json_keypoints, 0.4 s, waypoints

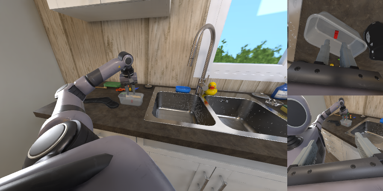R 293 -106 1224, -11 98 -18, 99 12 2, 94. L 329 595 985, 17 19 -97, -90 43 -7, 28. Camera 107 78 1233, 47 76 -44, 85 -52 0
{"right": {"points": [306.4, -223.3, 1245.4, 236.3, -112.8, 1222.5, 349.5, -99.4, 1224.7]}, "left": {"points": [309.2, 571.3, 1101.4, 307.5, 604.8, 983.7, 350.7, 584.3, 987.0]}}

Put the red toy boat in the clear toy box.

{"right": {"points": [306.4, -223.4, 1245.2, 236.4, -112.8, 1222.4, 349.6, -99.4, 1224.5]}, "left": {"points": [283.5, 540.0, 1135.0, 298.7, 596.1, 1027.3, 341.6, 575.4, 1033.2]}}
